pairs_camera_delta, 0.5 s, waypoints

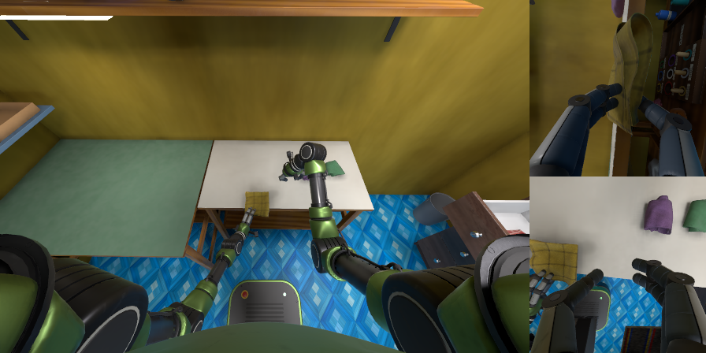R 131 6 856, 10 32 94, 96 -29 0, 40, tips 0 -29 146, 12 28 146, -12 28 146. L -69 190 976, 36 -77 53, 0 57 82, 14, tips 0 27 145, 12 -3 147, -12 -6 147. Base. Head 0 54. Camera 907, 0 -58 -81

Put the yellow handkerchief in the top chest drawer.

R: grip=+1 thumb thumb_x=+0 thumb_y=+0 thumb_z=-1 index index_x=+0 index_y=+1 index_z=+0 middle middle_x=+0 middle_y=+0 middle_z=+0 | L: position x=+0 y=+0 z=+0 rotation rx=+0.1 ry=+0.0 rz=+0.0 grip=-14 thumb thumb_x=+0 thumb_y=-17 thumb_z=-5 index index_x=+0 index_y=+12 index_z=-6 middle middle_x=+0 middle_y=+13 middle_z=-6 | base forward=+0 left=+0 turn_left=+0.0
